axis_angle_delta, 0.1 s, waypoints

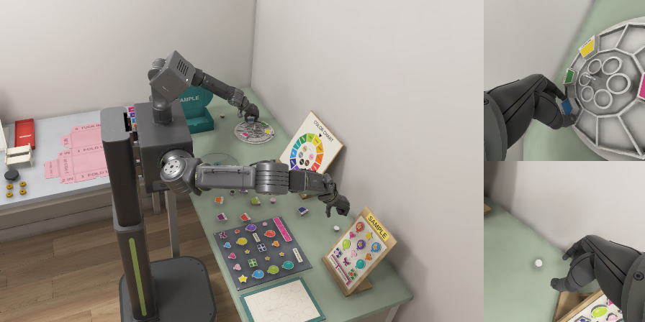R 633 -267 122, 0 0 -100, 100 -1 0, 26, tips 13 12 104, 13 66 105, 5 36 63, -8 33 56, -18 33 50. L 545 526 26, 1 30 -95, -100 0 -1, 17, tips 12 -19 104, 12 -59 105, 6 -38 53, -9 -36 47, -18 -35 43. Base. Camera -49 -1219 1265, 24 74 -64, 96 -27 5

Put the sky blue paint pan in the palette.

right position: 0.0 0.1 0.0; rotation: 0.25 0.24 0.94 0.7; gripper: 2.7; thumb: 0.0 0.0 0.0; index: 0.0 0.0 0.0; middle: 0.1 0.0 0.0; ring: 0.0 0.0 0.0; little: 0.0 0.0 0.0
left position: 0.0 0.0 -0.9; rotation: -0.71 -0.03 0.70 0.3; gripper: 0.3; thumb: 0.1 -1.2 -0.3; index: 0.2 1.1 -0.3; middle: 0.0 0.0 0.0; ring: 0.1 0.1 0.0; little: 0.0 0.0 0.0
base: 0.0 0.0 0.0
